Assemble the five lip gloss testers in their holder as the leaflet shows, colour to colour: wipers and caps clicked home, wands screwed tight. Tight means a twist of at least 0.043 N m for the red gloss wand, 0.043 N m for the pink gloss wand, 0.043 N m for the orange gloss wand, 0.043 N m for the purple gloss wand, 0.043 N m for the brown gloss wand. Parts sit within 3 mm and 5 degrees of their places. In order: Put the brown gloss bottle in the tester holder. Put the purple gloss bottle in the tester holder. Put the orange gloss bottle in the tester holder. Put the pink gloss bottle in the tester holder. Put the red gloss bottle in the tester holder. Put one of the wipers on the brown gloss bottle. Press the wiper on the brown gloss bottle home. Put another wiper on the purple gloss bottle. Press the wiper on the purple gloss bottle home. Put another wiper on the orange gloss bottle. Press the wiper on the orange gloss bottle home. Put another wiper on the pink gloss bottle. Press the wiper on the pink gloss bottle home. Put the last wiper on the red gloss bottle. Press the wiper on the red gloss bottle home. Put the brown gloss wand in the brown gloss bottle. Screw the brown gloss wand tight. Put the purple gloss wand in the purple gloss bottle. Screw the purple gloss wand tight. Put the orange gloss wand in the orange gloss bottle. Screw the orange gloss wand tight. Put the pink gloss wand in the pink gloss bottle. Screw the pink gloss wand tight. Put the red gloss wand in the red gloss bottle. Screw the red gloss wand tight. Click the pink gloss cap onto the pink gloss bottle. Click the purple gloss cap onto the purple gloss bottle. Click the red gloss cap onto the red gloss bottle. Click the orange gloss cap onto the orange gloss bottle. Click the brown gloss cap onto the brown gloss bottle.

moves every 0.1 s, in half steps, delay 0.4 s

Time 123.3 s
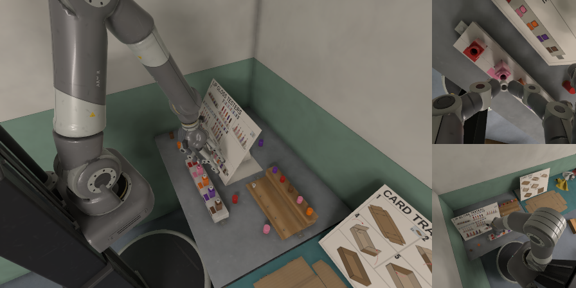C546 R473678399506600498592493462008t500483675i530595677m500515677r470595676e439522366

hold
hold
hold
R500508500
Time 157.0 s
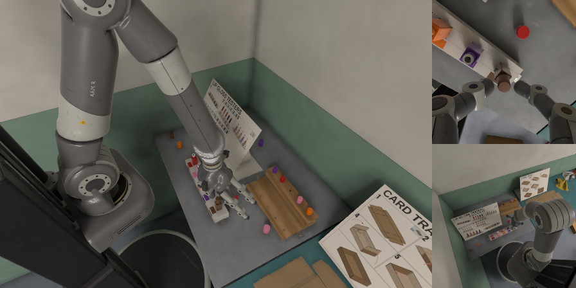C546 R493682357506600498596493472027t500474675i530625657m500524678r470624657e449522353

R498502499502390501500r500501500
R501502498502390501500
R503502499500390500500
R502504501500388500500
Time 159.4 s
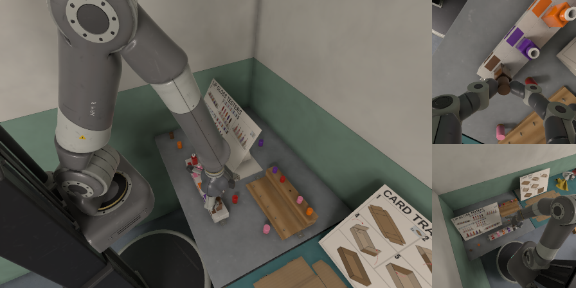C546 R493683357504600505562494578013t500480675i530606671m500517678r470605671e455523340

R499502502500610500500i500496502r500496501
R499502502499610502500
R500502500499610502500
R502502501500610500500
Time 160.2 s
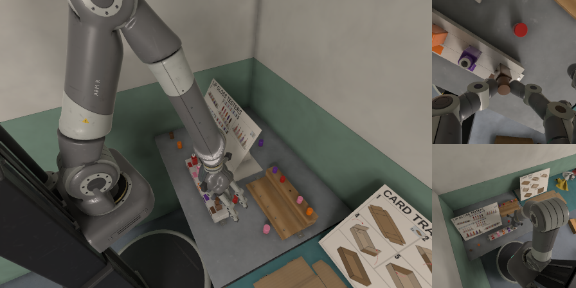C546 R493684357504600496569494427013t500480675i530594676m500517678r470594676e450524361

R500502500499610502500
R500502500498610499500
R500502500500600500500
R500502500500584500500e501516527
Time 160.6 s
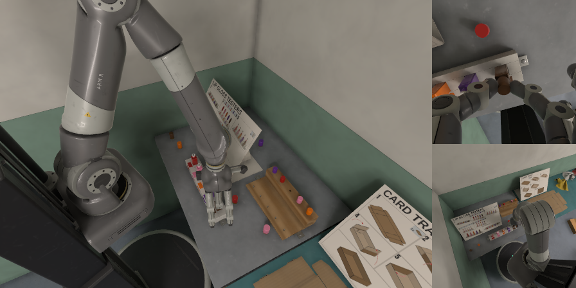C546 R493684357499600494490494401013t500480675i530594677m500517678r470594676e448527372

R501502498500556500500
hold
hold
R500500500500500500500m500483493
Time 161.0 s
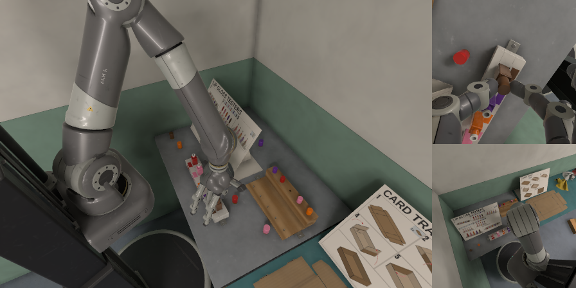C546 R493684357495600496424494435013t500480675i530594677m500517678r470594676e447531381

Rt500505498m500492497
R500500500500496500500t500499500m500500501
R500498500500486500500t500498500m500501500
R500496500500470500500t500497500m500503500
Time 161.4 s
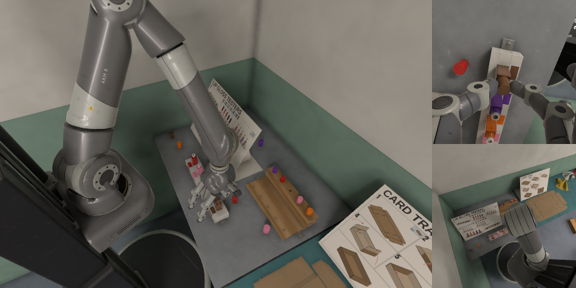C546 R493684357495600496418494443013t500480675i530594677m500517678r470594676e447532381

R500496500500434500500t500496500m500504499
R499494502500402500500t500495500i500510495m500505500r500510495
R497494501500388500500t500497500i500519490r500516492
R498494499500384500500t500498500i500523486m500503500r500522488
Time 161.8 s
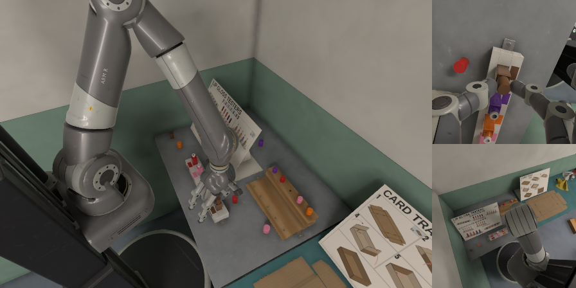C546 R493683357495600496425494434018t500478676i530594677m500519678r470594676e447531380

R500498500500384500500r500515490
R500500500500386500500i500510492r500513490
R498500499500386500500i500507494r500505496
R498498499500386500500i500505495r500509492
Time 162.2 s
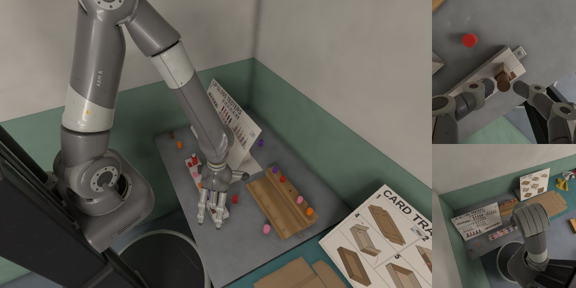C546 R493682357500600494497494400027t500474676i530612667m500524678r470610668e447526370

R498498499500386500500i500503497r500505496
R498500499500386500500r500503497
R498500499499388502500
R501500498501390503500r500501499
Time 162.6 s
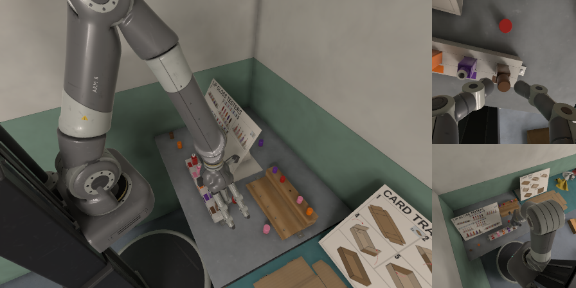C546 R493682357505600496576493435028t500473676i530623659m500525678r470621660e448523360

R501500498502392501500
R501500498502392501500
R501500498500390500500
R501500498500392500500
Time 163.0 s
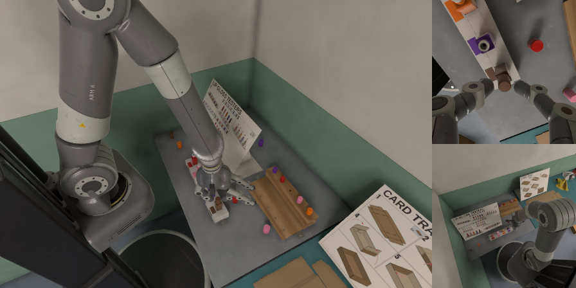C546 R493682357506600501598494517028t500473676i530624657m500525678r470624658e451522349

R501502498500390500500
R500506500502388501500t500501500m500499500
R500508500502398501500t500502499m500496499
R503506499500416500500t500501500m500499500
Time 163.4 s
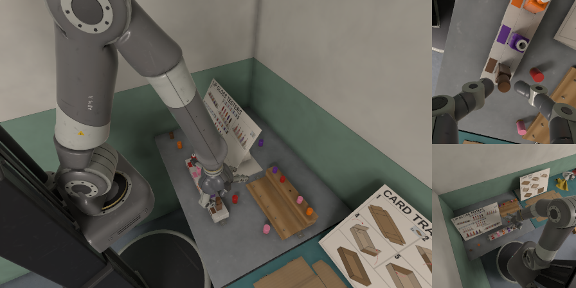C546 R493682357503600505553494585028t500473676i530624657m500525678r470624657e454522340

R502504501500446500500t500504500m500496500
R500502500500480500500m500496501
Rt500504500
Rt500504500m500495500
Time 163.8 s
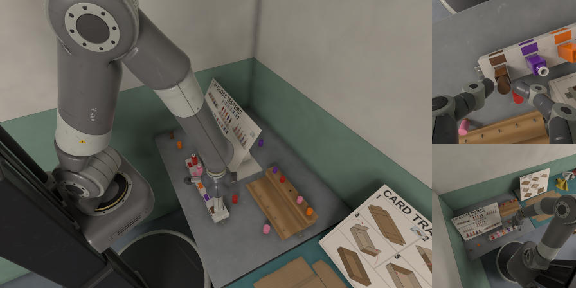C546 R493683357499600506478494597025t500474675i530624657m500522678r470624657e458524332

Rt500504500m500494499
Rt500501500m500498499
Rt500505498i500498502m500491496r500497503
Rt500510496i500494505m500483493r500493506
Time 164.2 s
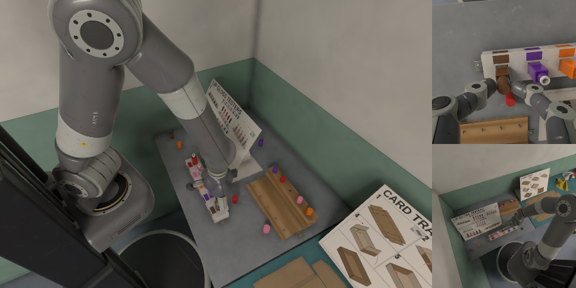C546 R493684357498600506470494595017t500478676i530624657m500519679r470624657e459525331

Rt500513495i500493506m500479491r500493506
Rt500512495i500492506m500480492r500492506
R499500502500522500500t500513495i500492506r500492506
R499502502500552500500i500492506r500492506
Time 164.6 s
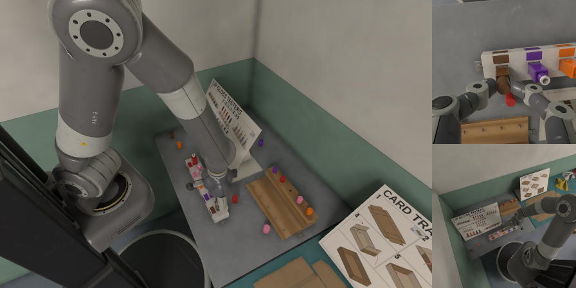C546 R493684357498600506470494595014t500480675i530622659m500517678r470622660e459525331

R499502502500580500500i500492505r500492505
R498500499500600500500i500492505r500492505
R498500499500610500500i500492505r500493504
R497500501500610500500i500492505r500493504
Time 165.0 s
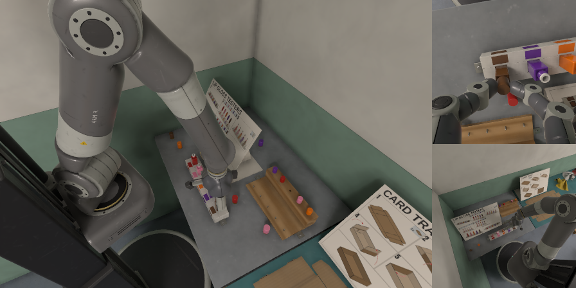C546 R493684357500600506496494600013t500480675i530611668m500516678r470611668e458525333

R499500502500610500500i500492504r500494503
R500500500500612500500
R500500500500612500500r500496502
R499500502500610500500i500497501r500496502
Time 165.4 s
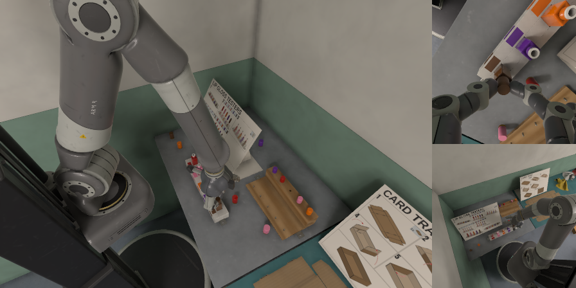C546 R493684357504600505564494577013t500480675i530602673m500516678r470603673e455523341

R499502502500610500500
R501500503500610500500
R501500503500610500500
R502502501499610502500
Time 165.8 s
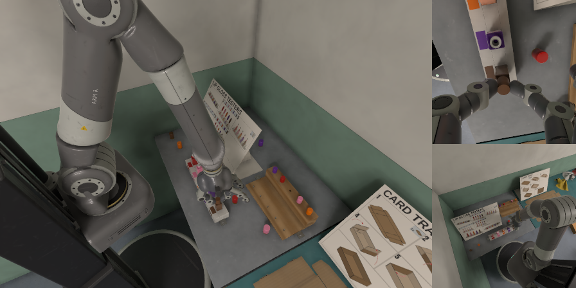C546 R493684357506600501600494501013t500480675i530596676m500516678r470598675e452523352

R500502500497610501500
R502500501498610499500
R500500500500608500500
R500500500500610500500
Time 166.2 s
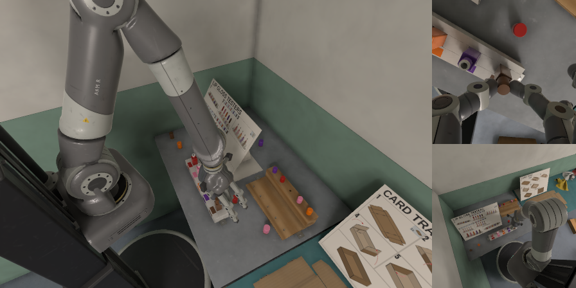C546 R493684357504600496567495426013t500480675i530595676m500516678r470596676e450525363

R502500501500610500500
R500502500498610499500
R501502498498598499500
R500500500500582500500e500516532
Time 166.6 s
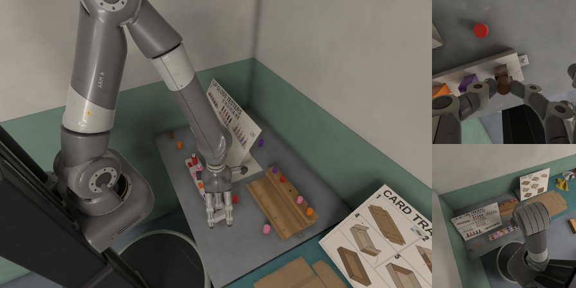C546 R493684357499600494488494401013t500480675i530595676m500516678r470596676e448529375

R501500498500552500500
R502500497500520500500
hold
hold
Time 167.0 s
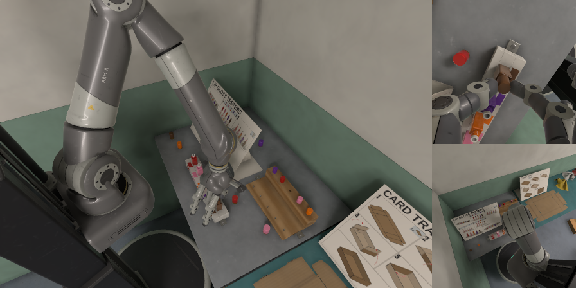C546 R493684357495600496424494436013t500480675i530595676m500516678r470596676e447533384

Rt500508497m500488495
R501500498500500500500t500502499m500497499
Rt500499500m500501500
Rt500497500m500502500
Rt500496500m500503500
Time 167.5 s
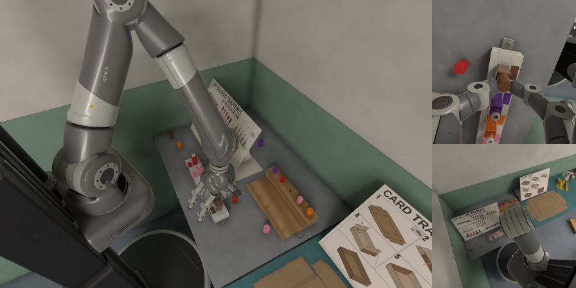C546 R493684357495600496418494443012t500481675i530595676m500516678r470596676e447534385

R500500500t500494500i500504498m500506500r500504498
Ri500515492m500506500r500516491
Ri500520489r500520488
Ri500519488r500519487
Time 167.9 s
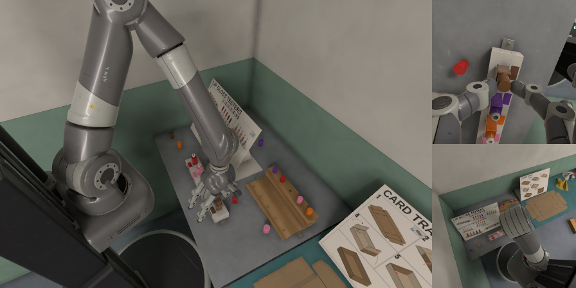C546 R493684357495600496418494443017t500478675i530595676m500519678r470596676e447534385

Rt500499501i500514490r500513490
Ri500510492m500501500r500509493
R500494500
R500488500r500503498
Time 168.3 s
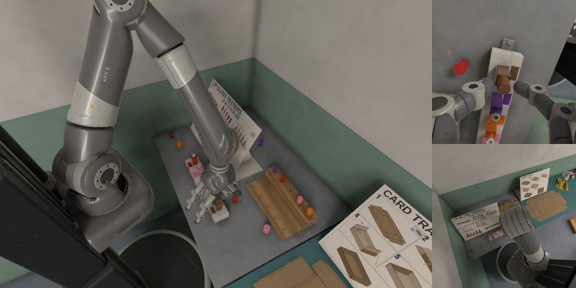C546 R493684357495600496418494443028t500474675i530611667m500525678r470612667e447534385

R500480500i500502498
R500474500
R504478501500486500500r500502498
R511486502500470500500r500502498
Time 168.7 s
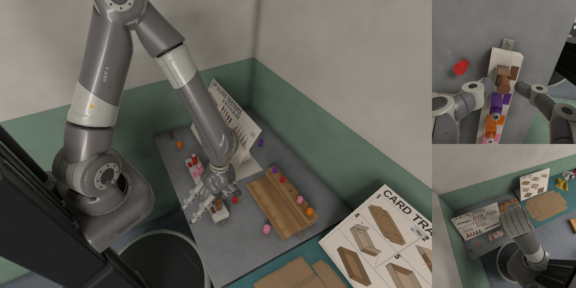C546 R493683357495600496418494443030t500473676i530623658m500526678r470624658e446533385

R526484508500450500500
R542478514500432500500
R558474518500422500500r500503497
R569474523500418500500
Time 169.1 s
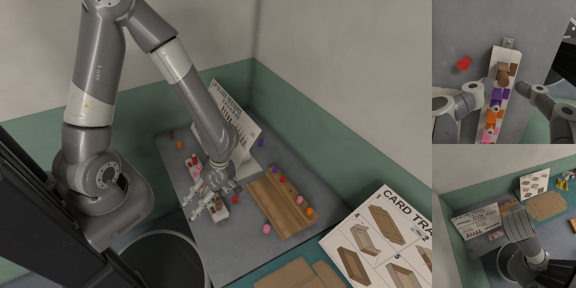C546 R494678357495600496423494437030t500473676i530624657m500526678r470623659e442530382

R574478526500416500500
R576482527500416500500
R577486528500416500500
R578490531500416500500
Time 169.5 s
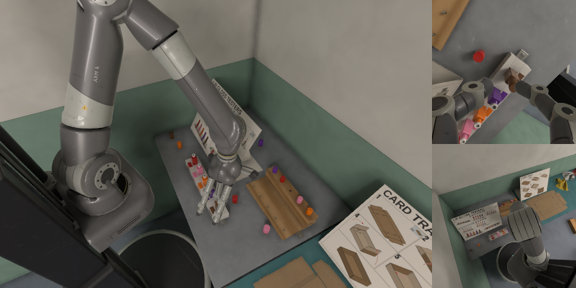C546 R504673360498600495465494406030t500473676i530625657m500526678r470622659e445528377

R576498534501416498500
R575504536501416498500
R572510539501416498500
R571514541501416498500
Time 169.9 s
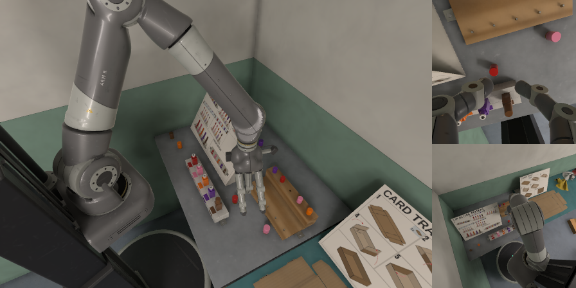C546 R523670368502600494537494407030t500473676i530625657m500526678r470622659e453530375

R568520546501416498500
R562526551501418498500
R550528555501424498500
R538528555503432499500
